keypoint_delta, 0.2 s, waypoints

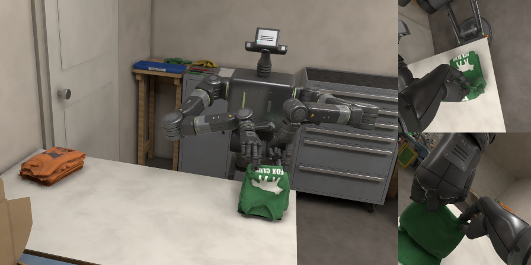R 246 642 1308, 1 86 -51, 9 -51 -86, 2, tips 13 33 124, 25 48 125, 8 52 128, -10 43 56, -22 42 51. L 355 643 1310, 2 86 -51, 24 -50 -83, 0, tips 17 -43 124, 24 -58 125, 1 -52 124, -10 -43 56, -22 -42 51. Base. Camera 1590, 3 37 93, 100 -7 0

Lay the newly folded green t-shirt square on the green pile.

R500512514501496492500500500t507535484i492483491m496479487r500500500l500500500 L501512514499498496499498496t503469483i497515494m504512493r500500500l500500500 B500500500
